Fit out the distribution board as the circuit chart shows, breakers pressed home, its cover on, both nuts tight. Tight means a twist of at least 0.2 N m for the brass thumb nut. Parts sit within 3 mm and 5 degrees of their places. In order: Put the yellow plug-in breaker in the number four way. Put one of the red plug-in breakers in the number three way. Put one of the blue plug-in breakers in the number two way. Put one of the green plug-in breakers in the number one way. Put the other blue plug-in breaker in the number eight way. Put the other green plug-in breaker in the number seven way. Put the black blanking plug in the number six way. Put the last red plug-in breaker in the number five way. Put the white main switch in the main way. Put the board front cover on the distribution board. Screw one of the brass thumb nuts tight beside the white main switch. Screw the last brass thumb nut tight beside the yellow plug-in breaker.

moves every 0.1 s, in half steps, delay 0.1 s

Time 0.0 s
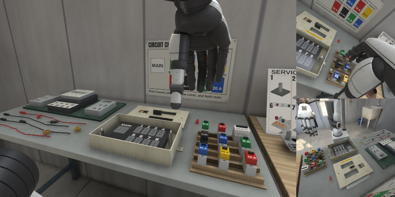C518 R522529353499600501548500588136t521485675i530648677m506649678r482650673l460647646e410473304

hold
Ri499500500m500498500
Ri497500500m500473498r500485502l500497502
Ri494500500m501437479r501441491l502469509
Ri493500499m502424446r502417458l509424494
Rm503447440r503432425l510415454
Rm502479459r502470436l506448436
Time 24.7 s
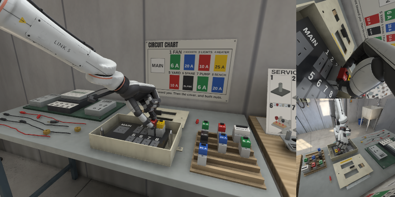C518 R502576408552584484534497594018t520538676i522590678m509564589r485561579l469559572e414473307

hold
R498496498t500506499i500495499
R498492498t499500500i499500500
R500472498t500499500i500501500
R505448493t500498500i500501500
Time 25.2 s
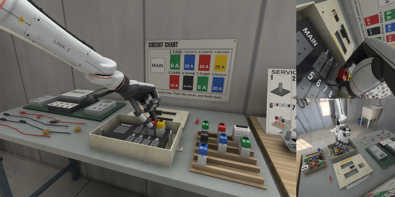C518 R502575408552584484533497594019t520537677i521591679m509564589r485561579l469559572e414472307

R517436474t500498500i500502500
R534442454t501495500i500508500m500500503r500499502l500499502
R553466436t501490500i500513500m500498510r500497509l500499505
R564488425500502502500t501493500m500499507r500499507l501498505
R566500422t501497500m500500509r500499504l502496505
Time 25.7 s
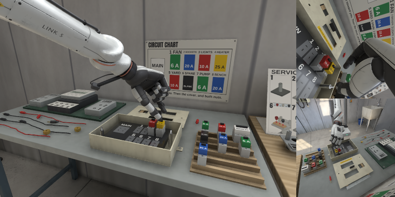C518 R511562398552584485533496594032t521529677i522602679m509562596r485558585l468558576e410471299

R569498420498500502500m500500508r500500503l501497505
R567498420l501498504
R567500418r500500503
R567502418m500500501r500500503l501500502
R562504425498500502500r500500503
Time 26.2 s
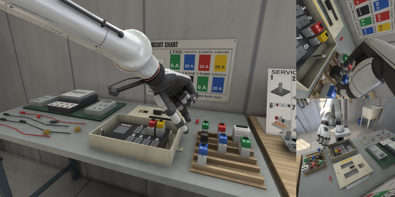C518 R530562376551585484534497594034t521528677i522605679m509562605r486558590l470554582e411471297

R548516444l500501502
R531526464r500499502
R512520483
hold
hold
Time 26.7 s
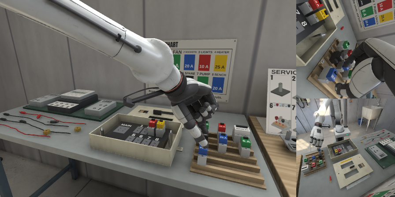C518 R539567365550585484534498594034t521528677i522605679m509562605r486557594l469555584e416471298

hold
hold
hold
hold
R498500502
hold
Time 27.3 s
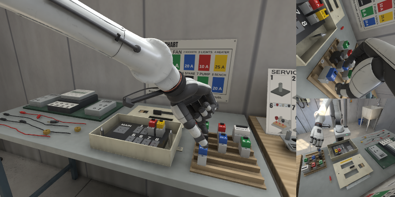C518 R539567365550585484534498594034t521528677i522605679m509562605r486557594l469555584e415471297

hold
hold
R500524498t500505500i500493499
R500548498
R500552498t500505500
R500538500t500504500i500496500
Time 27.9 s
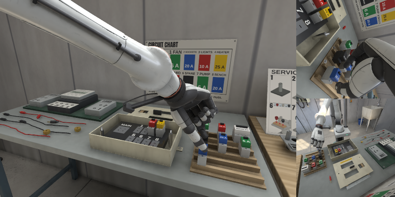C518 R539572365550585484534498594028t522532677i522600678m509562605r486557594l469555584e417472299

R498518500t499504500i499497500
Rt499504500i499497500
R498498500t500504500i499496500
Rt501505500i500496500
Rt500505500i500495500
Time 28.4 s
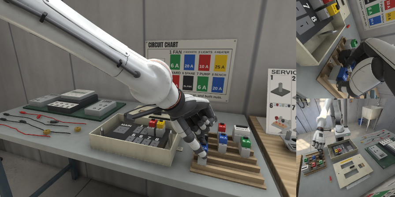C518 R539577365550585484534498594021t521537677i521596678m509562605r486557594l469555584e419472300

Rt500505500i500499500
Rt500501500
Rt501507498i501492498m500500499r500500499l501500499
Rt502514496i502484496m500500495r500500496l501501496
R500496498t503520494i503479494
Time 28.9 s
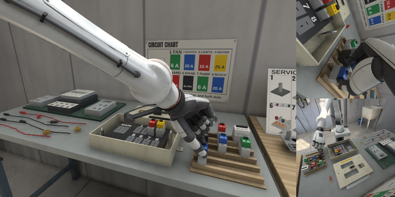C518 R539577365550585484534498594016t521541677i522594678m509562604r486557593l470555584e420472300

R498472498m500500495r500500496l501501496
R498444500t501513497i502486497m500500496r500500496l501501496
R498424502t501515496i502484496m500500496r500501496
R493418505t501517496i502482495m500500496r500501496l500501497
R475424521t501519495i502480494m500500496r500501496l500501497
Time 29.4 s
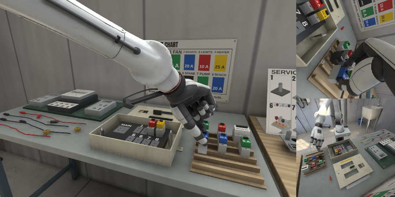C518 R539565366550585484533498594015t522542676i522593678m509562596r486558586l470557577e416471298

R456440541i503480494m500500496r500501496l500501497
R440464559m500500496r500501496l500501497
R431486570502500500500m500501497
R428498572m500501497r499502498l500501498
R426498573
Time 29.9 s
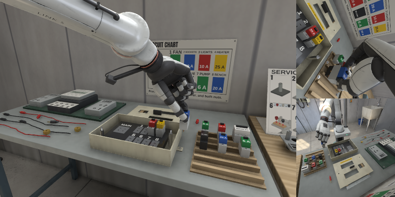C518 R525554380550585484534498594015t521542676i522593678m509563590r486559581l469559573e408471295

R426498571
R428500573
R426500575
R428500572502498502500
R433510564
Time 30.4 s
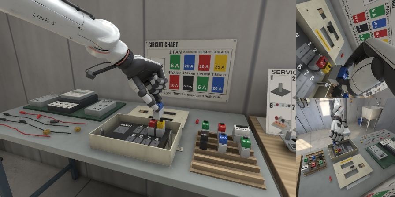C518 R504554400550585484534498594015t521542676i522593678m509563589r485560580l469560572e408471296

R445526555
R465544536
R484558516
R494560503
R498548500
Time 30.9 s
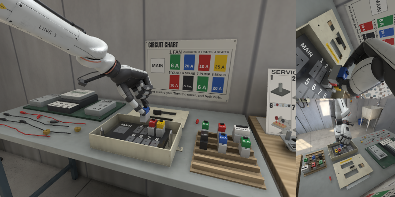C518 R494565411550585484533498594015t521542676i522593678m509563589r485560580l469560572e410471302

R500526498
hold
hold
hold
hold
hold
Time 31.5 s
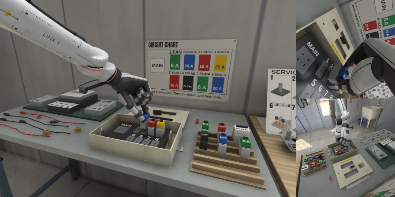C518 R494570411550585484533498594015t521542676i522593678m509563589r485560580l469560572e411472304

R501496496
R502496496
hold
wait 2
R496504498498500500500
R495510495
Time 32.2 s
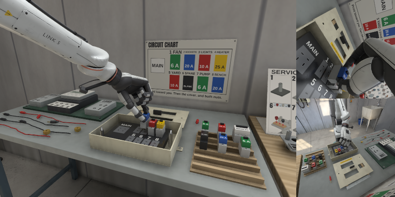C518 R494570411550585484533498594015t521542676i522593678m509563589r485560580l469560572e411472304

R497510496
R498504498500502500500
R502502498
R504502501
R504500499
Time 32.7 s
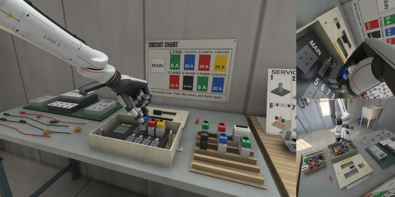C518 R494573410550585483534499594015t521542676i522593678m509563589r485560580l469560572e411472305

R504502499
R502504498
R498504498
hold
hold
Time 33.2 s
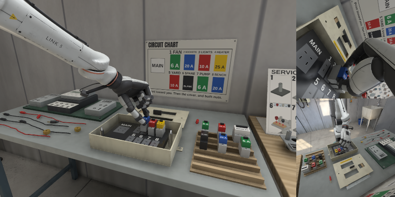C518 R494574410550585483534499594015t521542676i522593678m509563589r485560580l469560572e412472306

hold
R500506498502500498500t501516495i502483495m500501500r500501499
R498516498504500499500t501514496i502485496
R498522498t501513497i502487497
R502524498t501512497i502488497
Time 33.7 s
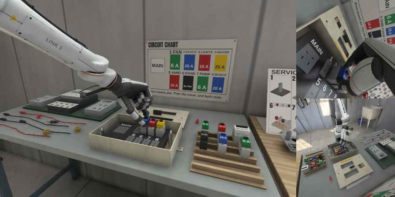C518 R494576410550585484534497594016t521541676i521593678m509564589r486561579l469560572e412472306

R504530497t503511498
R504536497i501489498
R506534497t504510498i502490498
R506532497500498502500
R504520497
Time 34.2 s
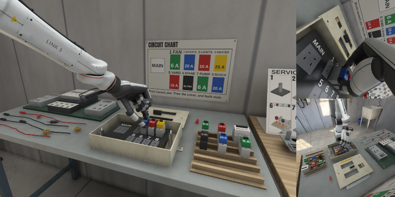C518 R494577411551585485534496594016t518541676i521593678m509564589r486561579l469560572e412472307

R502508496i501491498
R502500496
R501492496
hold
Rt502509499
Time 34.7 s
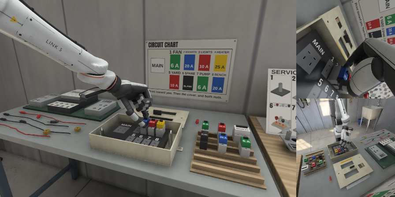C518 R494576410550585485534497594016t519541676i521593678m509564589r486561579l469560572e412472306

R500494498
hold
Rt501507498i501493498
R500498498t500502499i500498499
R500494498t500499500i500501500
R502470498t500499500i500501500
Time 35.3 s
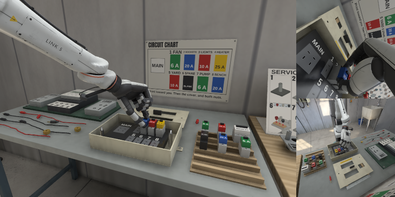C518 R494576410550585485533497594017t520541676i521594678m509564589r486561579l469560572e412472306

R508446497t500498500i500502500
R533436494t500498500i500502500
R562446492498500500500t500494500i500506500m500499505r500499502l500499502
R586468491t501490500i500509500m500499508r500497509l501497508
R602488491498500498500i500507500m500499508r500499507l501498505
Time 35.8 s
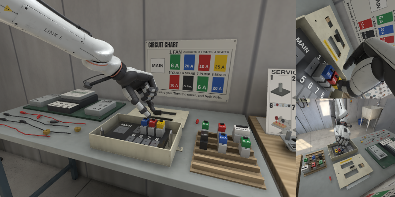C518 R501564410551585485533497594023t520537677i521598678m509564590r486560580l469559572e412472304

R606500489m499500509r500499504l502497505
R608500488m499499508r500500503l501498504
R606498487499500496500m500500503l501498504
R608498488m500500503r500500503
R606502489r500500503l500500502
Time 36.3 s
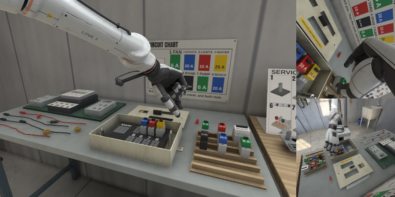C518 R530562408551584484533498594034t521528677i521605678m509562603r486558589l470555581e424475313

R600504489501500496500r500500503
R576516490m500500501l500501502
R549526492501500496500r500499502
R521522497
R504506499
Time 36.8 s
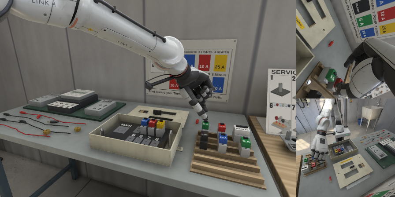C518 R554566406552584483533499594034t521528677i521605678m509562605r486558593l469555584e437482319

hold
hold
hold
hold
hold
R496500499
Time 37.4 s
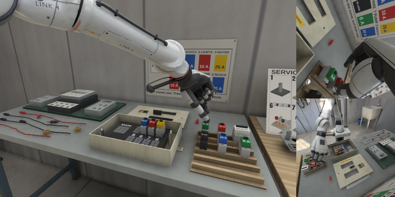C518 R554567406553583483533498594034t521528677i521605678m509562605r486557594l469555584e438482319

hold
hold
hold
R500524498t500505500i500495500
R502548496500498500500
R501552496t500505500i500495500
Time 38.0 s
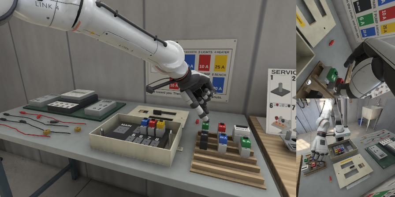C518 R554569406553583483533498594032t521529677i521604678m509562605r486557594l469555584e438482320

R500534498t500504500i500495500
R496518498t500504500i500495500
R498504498t500504500i500494500
Rt501504500i500494500
Rt500504500i500494500
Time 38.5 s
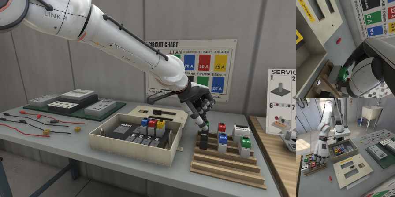C518 R554577405553583484532498595021t521536677i522596678m509562605r486557594l469555584e440483321

Rt500504500i499499500
Rt500505500
Rt501506499i501491498m500500499r500500499l501500499
Rt502512496i503482495m500500495r500500496l501501496
Rt502518494i503476493
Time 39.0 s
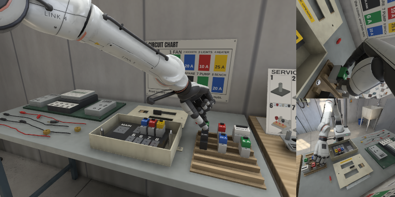C518 R554577405553583484532498595017t521540677i521594679m509562605r486557594l470555584e440483321

R498494500t502516496i502482495m500500495r500500496l501501496
R498470500t501511498i501490498m500500496r500500496l501501497
R498442498t501509498i501492498m500500496r500500496l501501497
R496420498t501511497i502490497m500500496r500501496l500501497
R488414498t501510498m500500496r500501496l500501497
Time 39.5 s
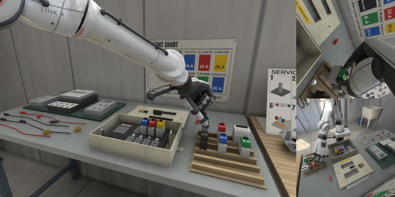C518 R554571405553583484532498595017t521539677i521591678m509562597r486557587l470557578e438482320

R459422505t501512497i502488497m500500496r500501496l500501497
R431442507t501514497i501487497m500500496r499501496l500501497
R410470511t501517496i502485496m500501496l500501497
R398488513t501519495i502483495r499502498
R392498512t502520495i503480494m500501498
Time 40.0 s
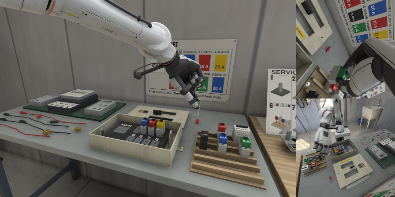C518 R541555407553583484532498595016t521539676i522591678m509563591r486559581l469559573e428477314

R394498513r500502499
R392500512
R392500512
R392500512
R394502513
